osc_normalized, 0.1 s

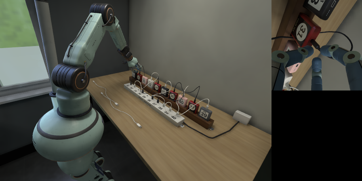R 596 288 152, 63 2 -78, 78 -1 63, 14, tips 0 -15 147, 13 8 147, -13 8 147. Base. Camera -100 -619 556, 53 71 -48, 81 -58 3

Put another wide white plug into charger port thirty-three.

[-0.052, -0.004, 0.064, 0.000, 0.000, 0.000, 0.80, 0.000, 0.000, 0.000, 0.000, 0.000, 0.000, 0.000, 0.000, 0.000, 0.000, 0.000, 0.000]
